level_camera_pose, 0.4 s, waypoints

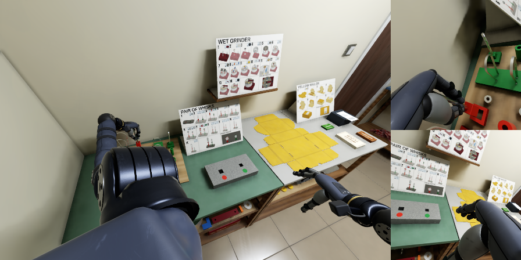R 361 491 240, -24 93 27, 19 -23 95, 96, tips 15 -12 123, 21 106 124, 4 106 125, -13 107 122, -28 104 102. L -356 628 635, 0 100 0, -45 0 -89, 0, tips 16 -38 124, 24 -50 125, 7 -53 126, -10 -41 60, -21 -40 55. Base. Head 61 42. Camera 770, 0 67 75, 100 0 0
R590623310476593527519477595096t500500500i500500500m500500500r500500500l500500500 L411657409500600500455500411000t500500500i500500500m500500500r500500500l500500500 B500500500 E500500

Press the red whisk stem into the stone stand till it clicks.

L426640404501600500438500422000t500494498i499502499m499505498r500499499l500500499
